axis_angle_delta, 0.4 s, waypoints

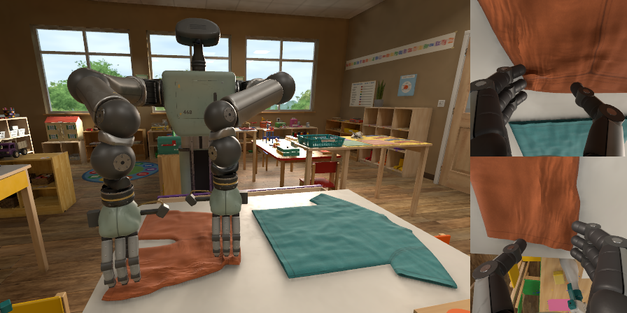R 664 -192 826, -1 -1 -100, 99 15 -1, 66, tips 0 -43 145, 23 41 147, 0 41 147, -23 41 147. L 613 35 824, -1 0 -100, -99 14 1, 65, tips 0 42 145, 23 -41 147, 0 -41 147, -23 -41 147. Base. Camera 1131 -38 1167, -96 18 -23, 18 98 0

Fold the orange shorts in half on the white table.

right position: -0.4 -0.2 -0.1; rotation: 0.00 -0.01 -1.00 8.3; gripper: 6.7; thumb: 0.0 -0.1 0.0; index: 0.0 0.0 -0.1; middle: 0.0 0.1 0.0; ring: 0.0 0.0 0.0
left position: -0.3 0.2 -0.1; rotation: 0.01 0.00 1.00 7.6; gripper: 6.6; thumb: 0.0 0.0 0.0; index: 0.0 0.0 0.0; middle: 0.0 0.0 0.0; ring: 0.0 0.0 0.0
base: 0.0 0.0 0.0
